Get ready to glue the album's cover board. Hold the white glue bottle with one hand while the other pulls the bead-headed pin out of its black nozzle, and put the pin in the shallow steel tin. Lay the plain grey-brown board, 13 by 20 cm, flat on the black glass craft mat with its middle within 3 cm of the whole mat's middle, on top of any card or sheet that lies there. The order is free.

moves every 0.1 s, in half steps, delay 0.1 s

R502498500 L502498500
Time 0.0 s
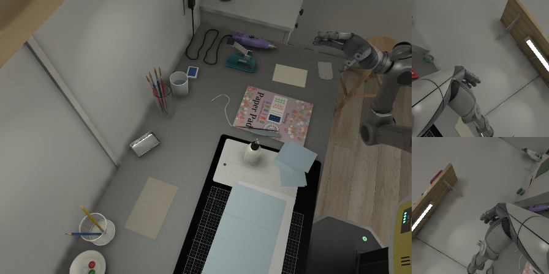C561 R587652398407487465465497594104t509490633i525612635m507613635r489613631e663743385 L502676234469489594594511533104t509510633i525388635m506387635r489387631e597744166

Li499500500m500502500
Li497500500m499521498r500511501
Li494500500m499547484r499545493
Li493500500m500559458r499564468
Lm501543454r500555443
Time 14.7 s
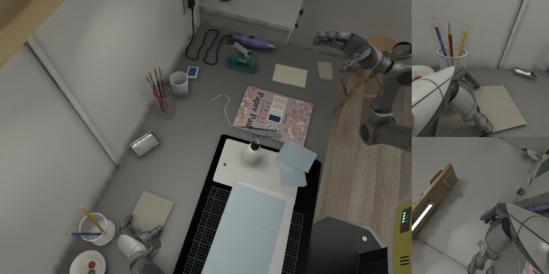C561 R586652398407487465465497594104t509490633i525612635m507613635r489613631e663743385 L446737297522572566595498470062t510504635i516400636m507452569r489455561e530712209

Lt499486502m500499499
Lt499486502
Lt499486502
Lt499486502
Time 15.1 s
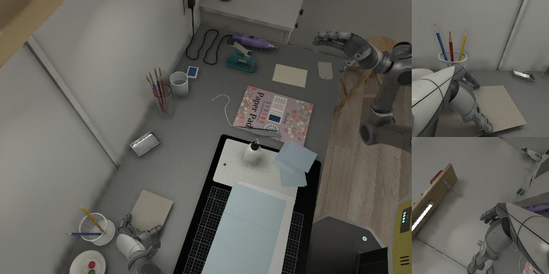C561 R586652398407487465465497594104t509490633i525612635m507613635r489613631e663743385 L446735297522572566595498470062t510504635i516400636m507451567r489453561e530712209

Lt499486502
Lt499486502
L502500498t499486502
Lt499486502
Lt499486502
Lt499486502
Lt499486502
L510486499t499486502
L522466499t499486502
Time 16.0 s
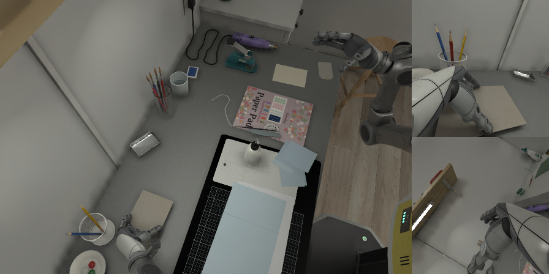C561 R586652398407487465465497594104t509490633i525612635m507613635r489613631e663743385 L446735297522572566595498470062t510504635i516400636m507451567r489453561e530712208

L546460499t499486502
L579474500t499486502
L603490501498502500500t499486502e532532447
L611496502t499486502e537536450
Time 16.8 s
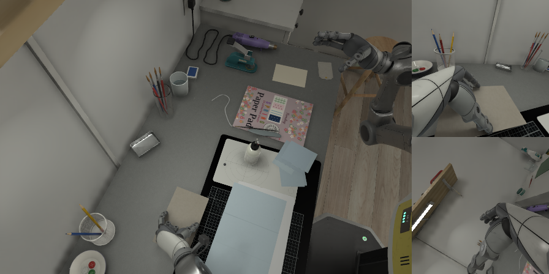C561 R587652398407487465465497594104t509490633i525612635m507613635r489613631e663743385 L482729298521573565596499471062t510504635i516400636m507451567r489453561e542722188

L616496503t499486502e532524473
L616496503t499486502e531524479
L616496503t499486502e532524483
L615498501t499486502e530524487
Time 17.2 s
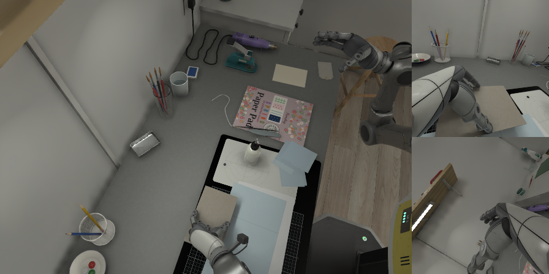C561 R587652398407487465465497594104t509490633i525612635m507613635r489613631e663743385 L506729299521573566596499471062t510504635i516400636m507451567r489453561e550727182

L613500501t499486502e531526493
L609506502t499486502e532530499
L589520503t499486502
L557542500t499486502
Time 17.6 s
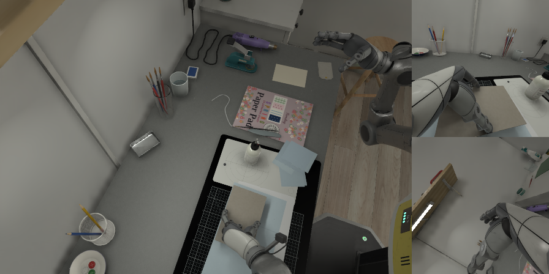C561 R587652398407487465465497594104t509490633i525612635m507613635r489613631e663743385 L529730299521572566595499470062t510504635i516400636m507451567r489453561e557733181

L526548500t499486502
L510540499t499486502
L504526497t499486502
Lt499486502
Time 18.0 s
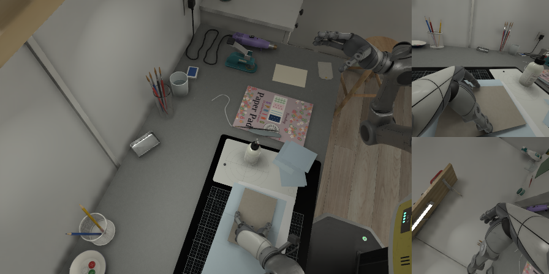C561 R586652398407487465465497594104t509490633i525612635m507613635r489613631e663743385 L534738300522572565595498470062t510504635i516400636m507451567r489453561e563736179

Lt499486502
Lt500485502
Lt500485502
Lt499487502i500512501m500501501
L500500500t500494501i500503501m500501505r500502504
Lt500501500i500493500m500501509r500503507
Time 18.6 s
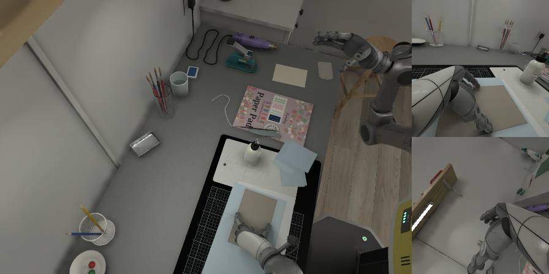C561 R587652398407487465465497594104t509490633i525612635m507613635r489613631e663743385 L534739299523572565595497470062t510504635i517400636m507452569r489454561e562736179

L500498500t500504499i500490499m500499508r500502506
Lt499506499i500489498m500500507r500501506
L502496498t499506498i500495498m500501505r500500505
L502492498i500499500
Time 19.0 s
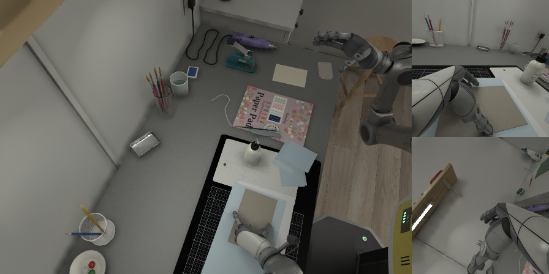C561 R586652398407487465465497594104t509490633i525612635m507613635r489613631e663743385 L534739299523572565595498470070t509508634i516390635m507452579r489456570e562736179

L502488498t500502500r500500502
L502480500t500499500
L500470500t500498501
L500472498
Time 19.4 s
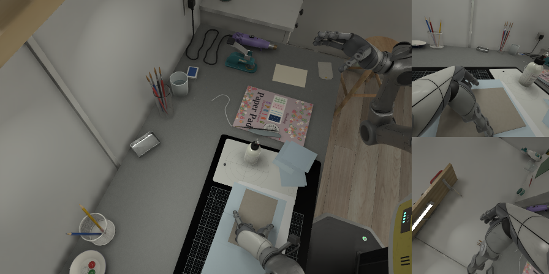C561 R587652398407487465465497594104t509490633i525612635m507613635r489613631e663743385 L534735300522572565595498470071t509509633i516390635m507453580r489456571e560735180

L502484498
hold
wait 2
Rm500499500
Ri497500500m499484499r500491501
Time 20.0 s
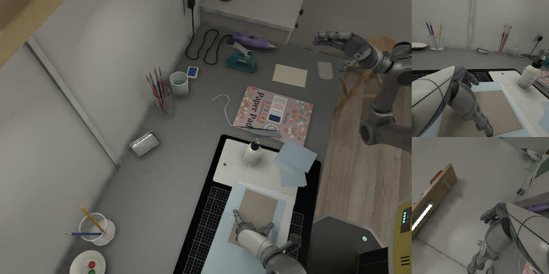C561 R587652398407487465465497594104t509490633i525612635m507613635r489613631e663743385 L534733299522572565595498470070t509508634i516390635m507453580r489456571e559734180

Ri494500500m498457486r499460495
Ri493500499m499441461r500434467
Ri494500499m501453449r500443446
Rm502477460r502471450
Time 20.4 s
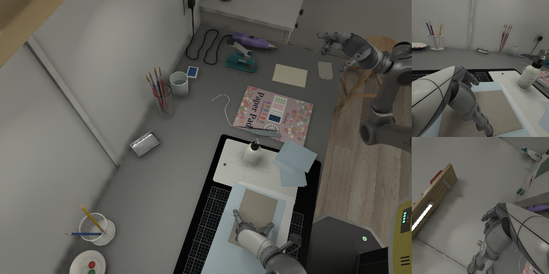C561 R587652398407487465465497594076t509490633i518612634m505553600r488548602e663743385 L534733299522572565595498470070t509508634i516390635m507453580r489456571e559734180

Rm501494481
Rm501499494r501500490
Rr500500495
hold
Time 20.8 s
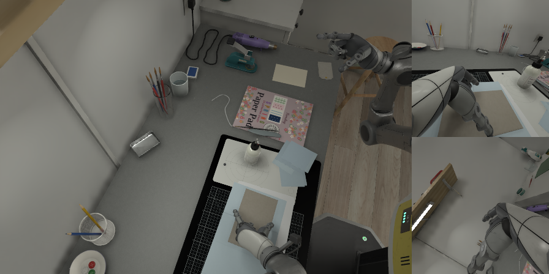C561 R587652398407487465465497594073t509490633i516612634m507547580r489543573e663743385 L534733299522572565595498470070t509508634i516390635m507453580r489456571e559734180

Rr500500498 Li502499500m499499510r500501504
Lt500501500i505498500m498491531r500501522
Lt500502500i507498500m499462550r498476551
Lt500502499i506498500m500439543r497447555
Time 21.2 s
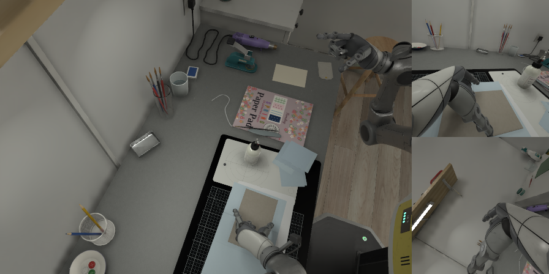C561 R587652398407487465465497594073t509490633i516612634m507547580r489543571e663743385 L534733299522572565595498470076t509509633i521389635m505444612r489457596e559734180

Lm501445523r498436536
Lm502471506r502455510
Lt500501500m501488500r502477499
Lr502489499
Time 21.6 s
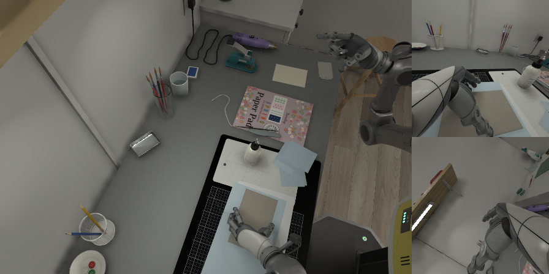C561 R587652398407487465465497594073t509490633i516612634m507547580r489543571e663743385 L534733299522572565595498470104t509510633i524388635m507391636r488393632e559734180

Rt500503500i500497501 Lt500497501i501500500m500499499r500499499
R487506496503498495500t501506501i500490502 L500488500t501493501i500503501m500504500r500504500
R464516491508494489500t501509501i500487502 L500476502i500504500r500504500e490498514
R444526488511488482500t502510500i500487500 L498470512500502500500t501495500m500505500r500503500
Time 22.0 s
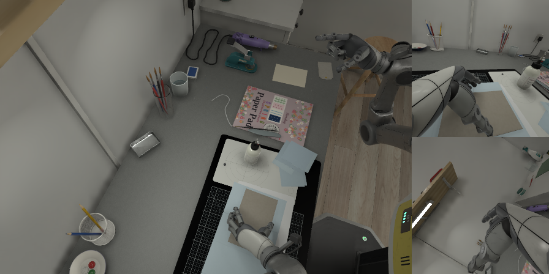C561 R583654397407492463463496593063t510496634i516603636m507547580r489543571e663743386 L534731300522572565595498470097t510504634i525391636m507391636r489393631e558734181

R431532488515486476500t502511500i500489500 L496472527502504500500i500502500m500504500
R425536487516486473500t502510500i500491500 L494476539502506500500t500499500m500500499
R423538483518486471500t502510500i500490500e473470538 L493478548502508500500t500493501i500504501m500502500
R426538477518484471500t502510500i500489500 L490478554504510499500t500501500i500501500m500501500
